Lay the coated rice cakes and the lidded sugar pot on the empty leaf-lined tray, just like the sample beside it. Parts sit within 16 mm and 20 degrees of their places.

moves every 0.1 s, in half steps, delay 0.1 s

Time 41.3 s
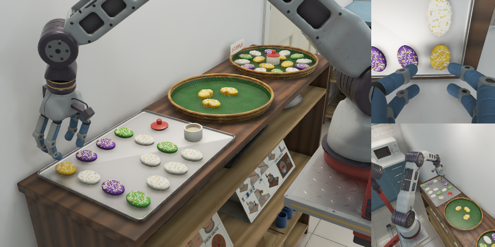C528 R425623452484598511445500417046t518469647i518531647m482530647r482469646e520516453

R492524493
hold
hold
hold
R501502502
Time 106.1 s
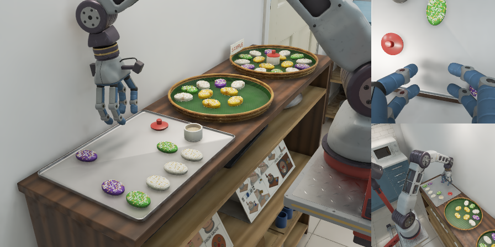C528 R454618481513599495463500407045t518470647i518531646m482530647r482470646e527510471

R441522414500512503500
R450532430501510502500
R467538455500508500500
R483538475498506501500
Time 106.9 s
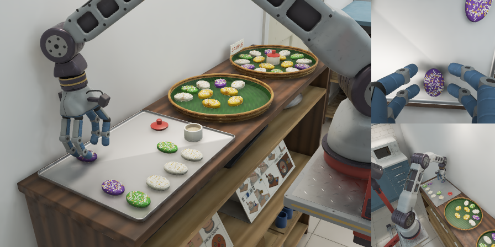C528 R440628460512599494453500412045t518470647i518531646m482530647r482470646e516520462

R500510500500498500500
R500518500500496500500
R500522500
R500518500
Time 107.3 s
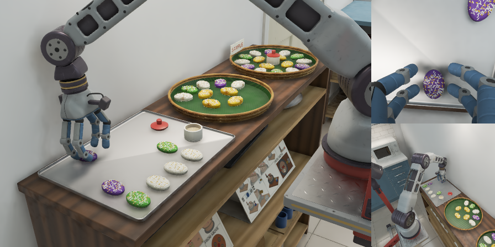C528 R440630460512599494454500411045t518470647i518531646m482530647r482470646e515521462

R500516500
R500512500
hold
hold
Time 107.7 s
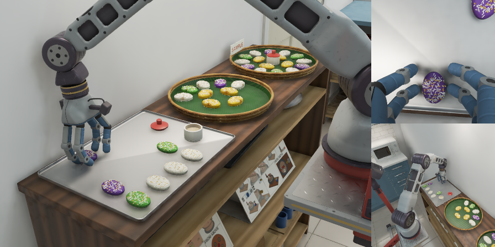C528 R440633460512599494454500411045t518470647i518531646m482530647r482470646e514522462

R500500500
hold
Rt500502500i500499500m500498500r500501500
Rt500506500i500495500m500495500r500505500
hold
Rt500505500i500495500m500495500r500504500
Rt500501500i500499500m500499500r500501500
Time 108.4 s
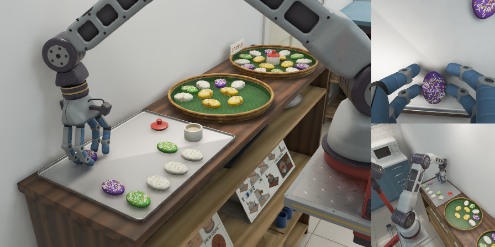C528 R440633460512599494454500411037t518474647i518527646m482527647r482473646e514522462

Rt500502500i500499500m500498500r500501500
Rt500501500i500499500
R500490500t500502500
R500478500i500498500m500498500r500502500
R500464500t500499500r500503500
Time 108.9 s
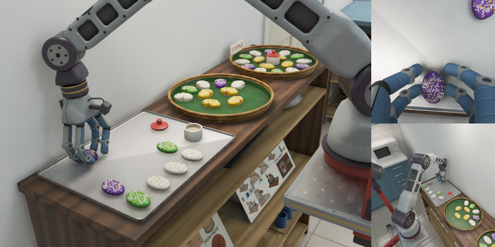C528 R440632460512599494454500411031t518478647i518525646m482525647r482474646e514522462

R500458500t500499500m500498500r500503500
R500456500r500503500
R500464500m500498499r500503500
R500480500m500497499r500503500
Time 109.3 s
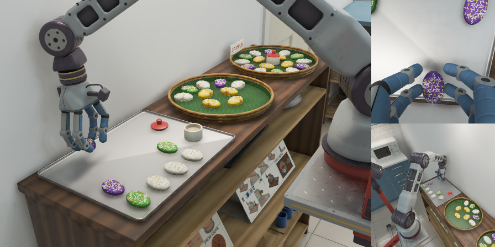C528 R440624460512599494454500411031t518477647i518523646m482524647r482476647e517519462

R500492500
hold
hold
Rr500503499
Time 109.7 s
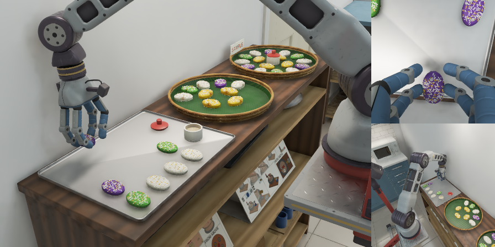C528 R440622460512599494454500411031t518477647i518523646m482524647r482477647e518518462

R501498502500498500500m500497500
R510490513500492500500
R525484529500484500500
R543484548501476502500
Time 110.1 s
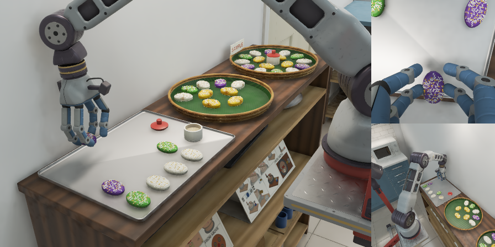C528 R441621462512599494458500409031t518477647i518523646m482523647r482477647e518517462

R556490565500472500500
R567492580500470500500
R572498586500470500500m500497499
R576498585502470499500r500502499
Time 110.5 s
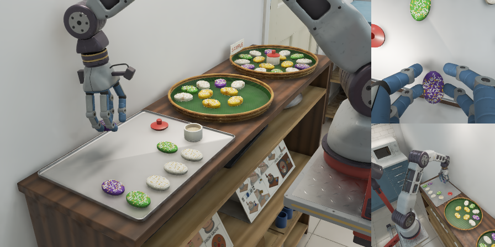C528 R453619476512599497476500403031t518477647i518523646m482523647r482477647e526510467

R575500586502470499500
R575500586502470499500m500498499
R576500588502470499500
R575500586502470499500
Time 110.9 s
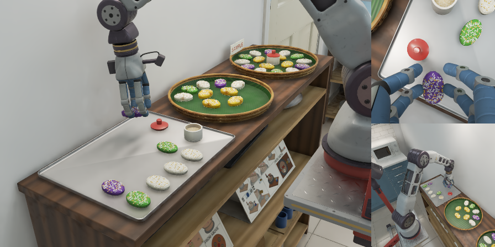C528 R468619494513599500497500400031t518477647i518523646m482523647r482477646e535504474

R575500586500470500500
R575500586500470500500
R575500586502472499500
R575504586502470499500
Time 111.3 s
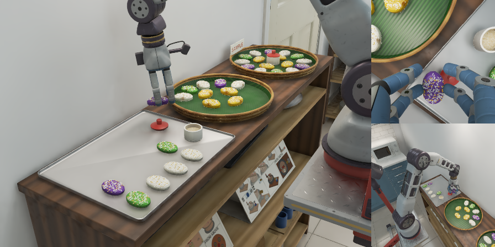C528 R483619512512599502518500402031t518477647i518523646m482523646r482477646e544499481

R572510583502470499500
R565520574502472499500
R552530561502476499500r500501500
R534536540502482499500
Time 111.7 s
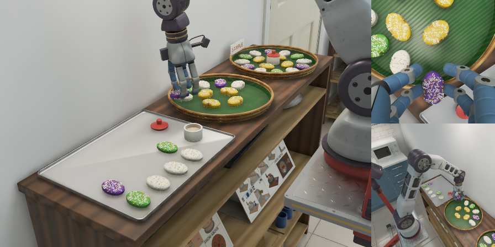C528 R496621529512599505538500407031t518477647i518523646m482523646r482477646e550497487

R519534521502488499500m500499500
R506522508500494500500r500502500
hold
hold
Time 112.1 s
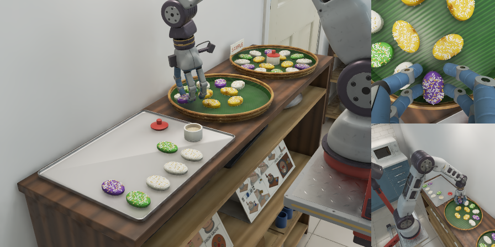C528 R500627533512599505545500411031t518477647i518523646m482523647r482477647e550499491

hold
hold
R499508498
R499516498r500502499
R499522498
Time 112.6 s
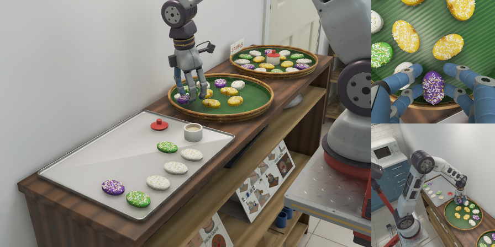C528 R500627533512599506545500411031t518477647i518523646m482523647r482477647e549499491

R500518500m500498499
R500514500
R500510500
R500508500
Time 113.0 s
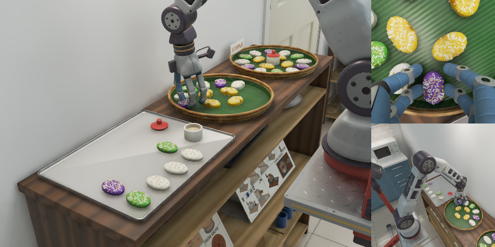C528 R500631533512599506545500410031t518477647i518523646m482523646r482477647e548501493

hold
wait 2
Rt500499500m500499500r500501500
Rt500496500i500504500m500503500r500497500
Rt500495500i500505500m500506500r500494500
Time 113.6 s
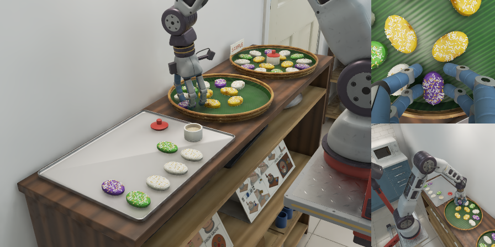C528 R500632533512599506545500410031t518476647i518523646m482523646r482477647e547501493

Rm500506500r500494500
Rm500504500r500496500
Rm500501500r500499500
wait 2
R500486500t500498500i500502500m500501500r500498500
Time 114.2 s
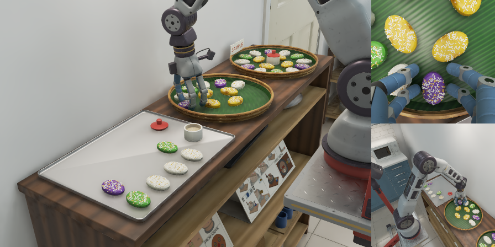C528 R500632533512599506545500410041t518472647i518528646m482529646r482471647e547501493

R499470498
R499452488500508503500
R499448473498518504500m500501500
R499452450498528507500
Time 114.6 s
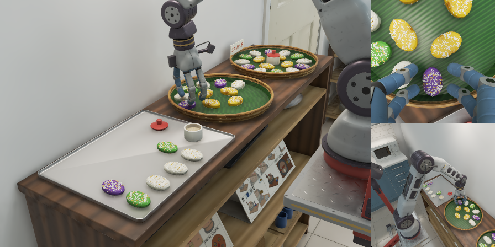C528 R499626531511599505541500409044t518470647i518530646m482530646r482469647e550499491

R495466432496532508500
R494478421497536510500
R494488418497536510500
R496494417497536510500
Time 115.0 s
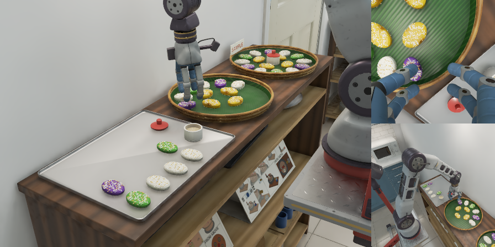C528 R499619517506600502519501402044t518470647i518530646m482530646r482469647e556493483

R496498417499536511500
R495500415499538511500
R495500415499538511500
R495500415500536510500
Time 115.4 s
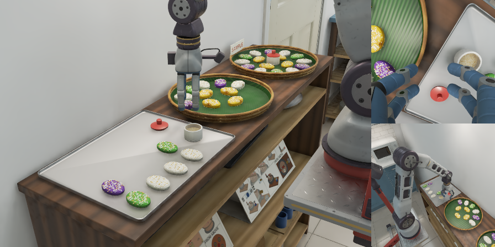C528 R498619500498600501493501400044t518470647i518530646m482530646r482469647e561490474

R496500414500536510500
R495502415500536510500
R495504415502536509500
R493510417502536509500
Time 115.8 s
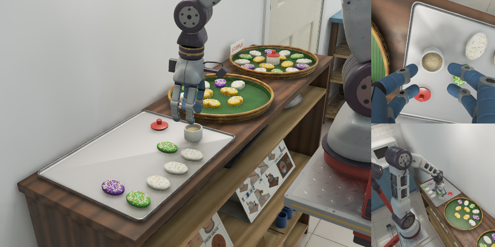C528 R497619483492600503468500405044t518470647i518530646m482530646r482469647e565487467

R494516418503536510500
R496524430503534508500
R497528441503532508500
R497532464502526506500
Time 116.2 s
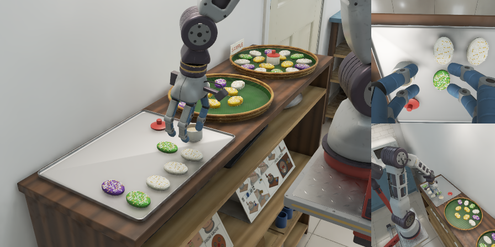C528 R496622468488599509446501416044t518470647i518530646m482530646r482469647e565487460

R500528480501518504500
R499520493
hold
hold
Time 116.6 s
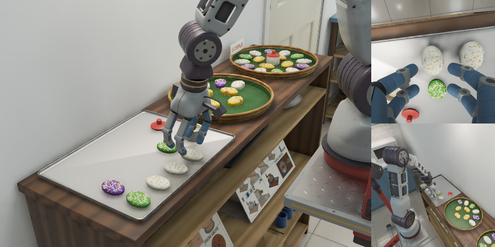C528 R496627464486598511437500422044t518470647i518530646m482530646r482469647e561488458

hold
R498508501500490500500
R496518501500480500500
R497522500500482500500
R500520500
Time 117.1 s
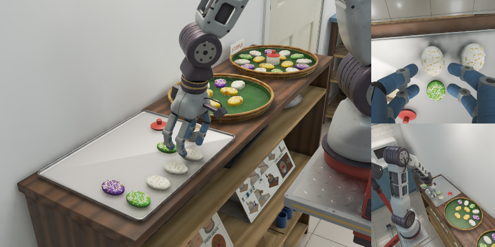C528 R496629464485598510443500418044t518470647i518530646m482530646r482469647e559489458

R500516500
R500512500
R500506500
hold
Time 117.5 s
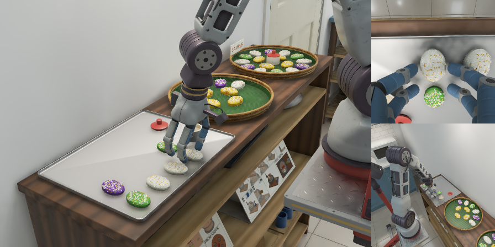C528 R496632464485598510446500416044t518470647i518530646m482530646r482469647e556490458

hold
hold
Rt500504500i500497500m500497500r500504500
Rt500506500i500495500m500495500r500505500
Rr500505500
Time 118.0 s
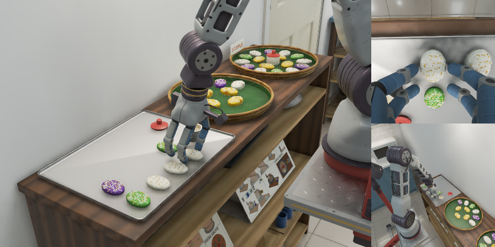C528 R496633464485598510446500416041t518472647i518529646m482529646r482471647e556490458

Rt500504500i500495500m500495500r500505500
Ri500498500m500499500r500502500
Rm500499500r500502500
R500494500t500503499i500498500m500499500
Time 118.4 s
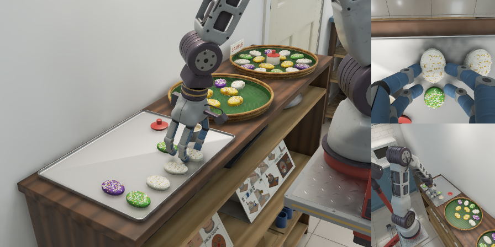C528 R496633464485598510446500416034t518476647i518525647m482525646r482476647e556490458

R500484500
R500472500r500501500
R500460500
R500456500
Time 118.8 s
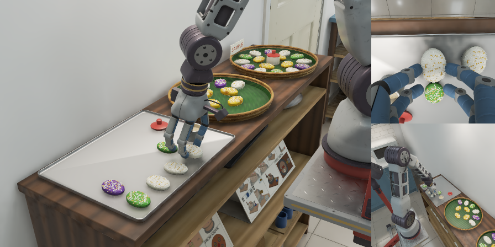C528 R496629464485598510446500416032t518477646i518525647m482524646r482477647e558489458

R500460500
R500472500
hold
R500496500
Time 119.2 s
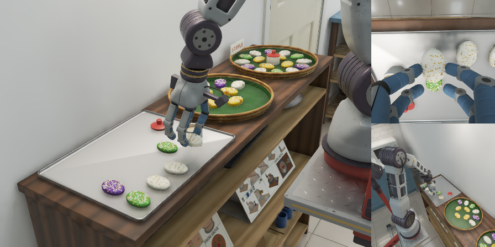C528 R496621464485598510446500416032t518477646i518525647m482524646r482477646e566487458

hold
hold
hold
R502496509500510500500
R504490518500520500500
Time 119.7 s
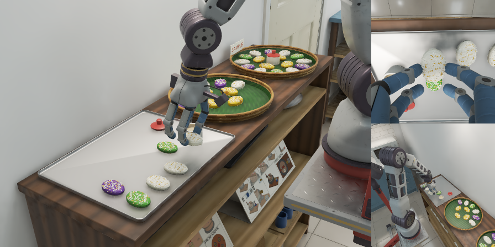C528 R496621464485598510446500416032t518477646i518525647m482524646r482477646e566487458

R507488532500530500500
R510490543500538500500
R511494553500542500500
R512496557500542500500
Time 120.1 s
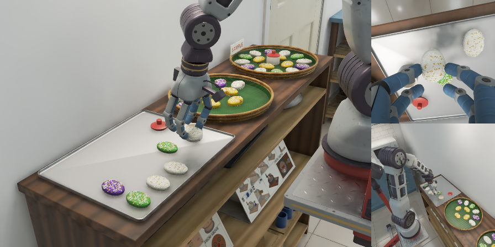C528 R497619470487598512430500428032t518478646i518525647m482524646r482477646e568486459

R514498560500540500500
R514496560500540500500
R513498559502540499500
R513500559502542499500
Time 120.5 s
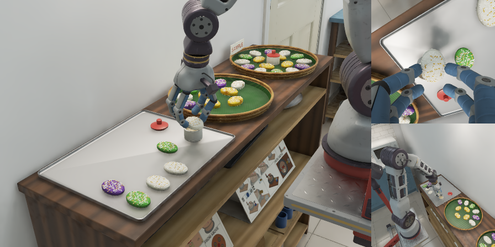C528 R500619482491598515413499451032t518478646i518525647m482524646r482477646e568486463

R513500559501542502500
R513500559501542502500
R513500559502540499500
R512500561502540499500
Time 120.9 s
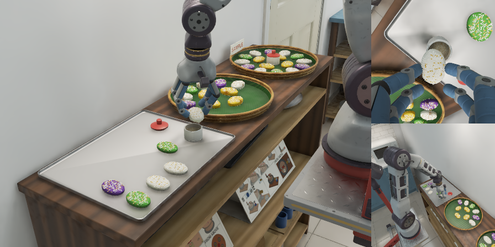C528 R502618494496598517402499479032t518478646i518525647m482524646r482477646e567487466

R512500561500540500500
R514502560500542500500
R513504559500542500500
R513506559500540500500
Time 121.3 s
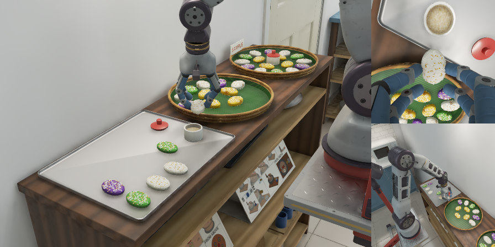C528 R505619506501598518400500508032t518478646i518525647m482524646r482477646e564488471

R513512559500540500500
R512516557502540499500
R510522548502538499500
R507526538500534500500
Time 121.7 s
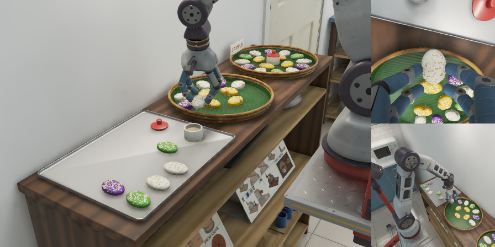C528 R507621518506598516407500536032t518478646i518525647m482524646r482477646e561490478

R504526522501526502500
R501522512501518502500
R502514503502510499500
hold
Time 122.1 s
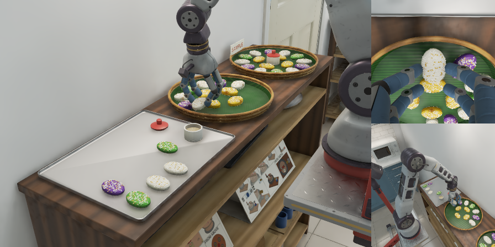C528 R508626523509598515415500553032t518478646i518525647m482524646r482477646e557493482

R499500498500500500500
hold
R500500500
hold
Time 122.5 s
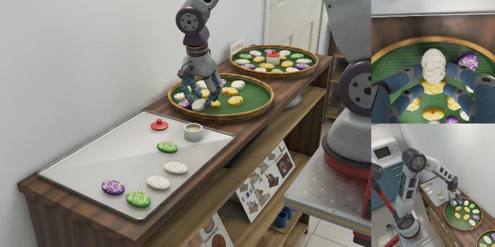C528 R508627524510598515416500555032t518478646i518525647m482524646r482477646e556494483

R500502500
R500508500
R500516500
R500520500
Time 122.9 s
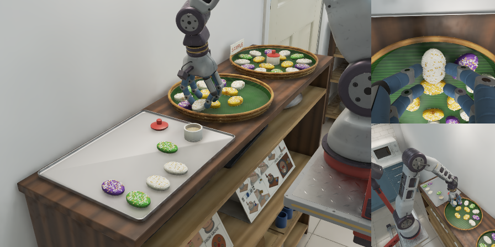C528 R508627524510598515416500555032t518478646i518525647m482524646r482477646e556494483

R500520500
R500516500
R500510500
R500506500
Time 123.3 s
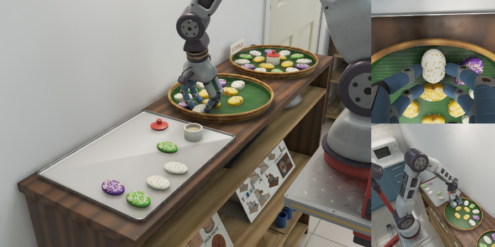C528 R508631524510598515416500555032t518478646i518525647m482524646r482477646e553495485

hold
hold
hold
Rt500501500
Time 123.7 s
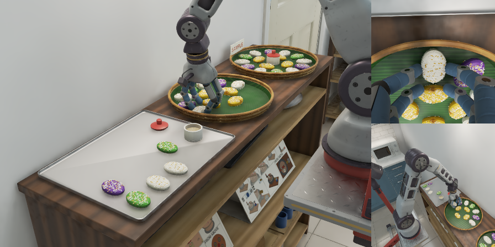C528 R508632524510598515416500555032t518478646i518525647m482524646r482477646e553496485

Rt500498500i500501500m500502500r500497500
Rt500495500i500503500m500504500r500495500
Rt500494500i500504500m500505500r500495500
hold
Rr500498500
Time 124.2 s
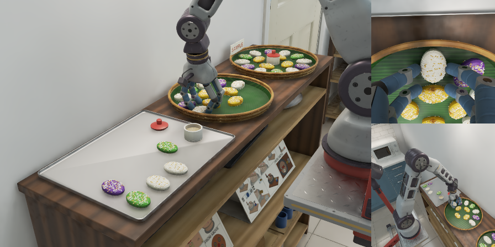C528 R508632524510598515416500555038t518473646i518527647m482527646r482473647e553496485

hold
hold
R500490500t500498500i500502500m500502500r500498500
R499478498500498500500
R499464496500490500500
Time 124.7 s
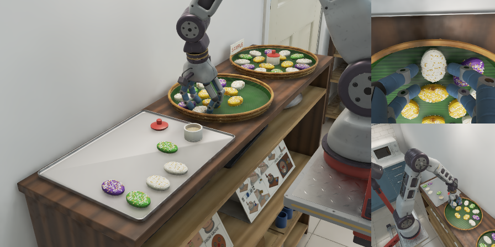C528 R508631524510598515416500555044t518470647i518530647m482529646r482471647e553495485

R495458491500480500500
R488458479500470500500
R480464465500464500500
R476474456500460500500
